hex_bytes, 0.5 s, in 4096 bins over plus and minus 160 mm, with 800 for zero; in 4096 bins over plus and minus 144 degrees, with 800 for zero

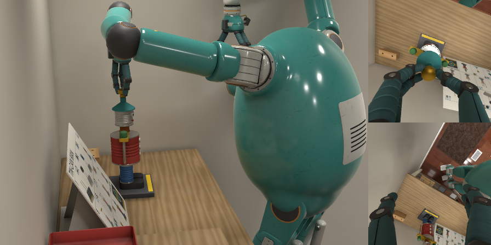R 164 365 2141, 1 100 1, 70 0 -72, 126, tips 0 -75 146, 12 74 147, -12 74 147. L -195 414 1851, 0 100 1, 39 1 -92, 20, tips 0 19 144, 12 -17 146, -12 -19 146. Base. Camera 745, 0 27 96, 100 2 0

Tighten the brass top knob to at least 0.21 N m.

800800800800800800000800800800800800800800800800800800800800800800C7480093186C8006F68608006DC860800800800
